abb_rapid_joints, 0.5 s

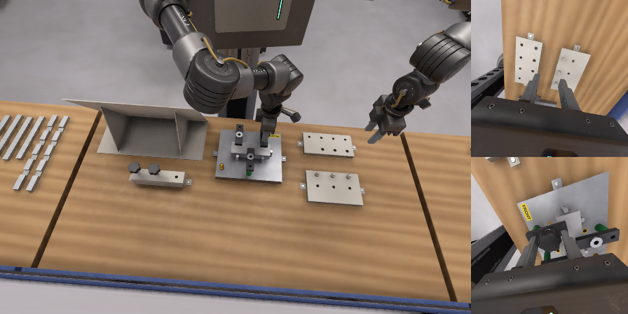R joints 87 -15 -113 108 -70 -10 136, 316 53 112, 0 0 -100, 97 -25 0, 47. L joints 108 54 -118 123 -73 2 56, 429 359 227, 0 0 -100, 98 -19 0, 38. Torso joints 880. Base. Camera 811 -140 857, -47 8 -88, 11 99 3
T_ROB_R: MoveAbsJ [86.6,-14.9,-113.2,107.6,-69.5,-9.7,136.1], vmax, fine, tool0;
T_ROB_R: g_MoveTo 46.6;
T_ROB_L: MoveAbsJ [108.0,53.8,-117.8,122.6,-73.4,2.0,55.8], vmax, fine, tool0;
T_ROB_L: g_MoveTo 37.7;
Set_torso [880.3];
Set_base [0.0,0.0,0.0];

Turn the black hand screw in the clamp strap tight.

T_ROB_R: MoveAbsJ [89.9,-16.5,-116.6,108.1,-64.6,-7.9,67.9], vmax, fine, tool0;
